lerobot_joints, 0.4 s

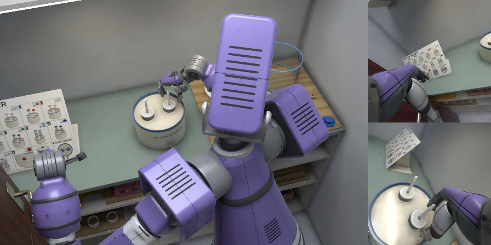R joints 54 33 -32 104 39 -79 16, 539 -143 185, 2 0 -100, 93 37 2, 56, tips 14 11 124, 24 82 126, 7 82 125, -10 40 64. L joints 21 60 24 127 63 -96 21, 392 376 312, 0 0 -100, -100 0 0, 96, tips 15 12 123, 21 -106 124, 4 -106 125, -13 -107 122. Torso joints 497. Base. Camera -337 417 1307, 51 -36 -78, -61 -80 -3
{"right_j1.pos": 54.2, "right_j2.pos": 32.7, "right_j3.pos": -32.3, "right_j4.pos": 104.0, "right_j5.pos": 39.1, "right_j6.pos": -79.2, "right_j7.pos": 15.6, "right_grip.pos": 58, "right_thumb_x.pos": 14.5, "right_thumb_y.pos": 11.1, "right_thumb_z.pos": 124.5, "right_index_x.pos": 24.1, "right_index_y.pos": 81.8, "right_index_z.pos": 125.7, "right_middle_x.pos": 6.6, "right_middle_y.pos": 81.9, "right_middle_z.pos": 125.3, "right_ring_x.pos": -10.0, "right_ring_y.pos": 39.9, "right_ring_z.pos": 64.5, "left_j1.pos": 21.0, "left_j2.pos": 60.4, "left_j3.pos": 24.5, "left_j4.pos": 126.8, "left_j5.pos": 63.3, "left_j6.pos": -95.6, "left_j7.pos": 21.0, "left_grip.pos": 100, "left_thumb_x.pos": 15.0, "left_thumb_y.pos": 12.0, "left_thumb_z.pos": 123.1, "left_index_x.pos": 21.1, "left_index_y.pos": -105.6, "left_index_z.pos": 124.2, "left_middle_x.pos": 4.0, "left_middle_y.pos": -106.2, "left_middle_z.pos": 125.3, "left_ring_x.pos": -12.6, "left_ring_y.pos": -106.9, "left_ring_z.pos": 121.5, "t1.pos": 497.0, "forward.pos": 0.0, "left.pos": 0.0, "turn_left.pos": 0.0}

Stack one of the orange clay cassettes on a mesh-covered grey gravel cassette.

{"right_j1.pos": 50.1, "right_j2.pos": 42.8, "right_j3.pos": -25.8, "right_j4.pos": 98.5, "right_j5.pos": 53.8, "right_j6.pos": -72.0, "right_j7.pos": -1.4, "right_grip.pos": 58, "right_thumb_x.pos": 14.6, "right_thumb_y.pos": 10.6, "right_thumb_z.pos": 124.5, "right_index_x.pos": 24.1, "right_index_y.pos": 81.8, "right_index_z.pos": 125.7, "right_middle_x.pos": 6.6, "right_middle_y.pos": 81.9, "right_middle_z.pos": 125.3, "right_ring_x.pos": -10.0, "right_ring_y.pos": 39.9, "right_ring_z.pos": 65.7, "left_j1.pos": 21.0, "left_j2.pos": 60.3, "left_j3.pos": 24.5, "left_j4.pos": 126.8, "left_j5.pos": 63.3, "left_j6.pos": -95.6, "left_j7.pos": 21.0, "left_grip.pos": 100, "left_thumb_x.pos": 15.0, "left_thumb_y.pos": 12.0, "left_thumb_z.pos": 123.1, "left_index_x.pos": 21.1, "left_index_y.pos": -105.6, "left_index_z.pos": 124.2, "left_middle_x.pos": 4.0, "left_middle_y.pos": -106.2, "left_middle_z.pos": 125.3, "left_ring_x.pos": -12.6, "left_ring_y.pos": -106.9, "left_ring_z.pos": 121.5, "t1.pos": 497.0, "forward.pos": 0.0, "left.pos": 0.0, "turn_left.pos": 0.0}
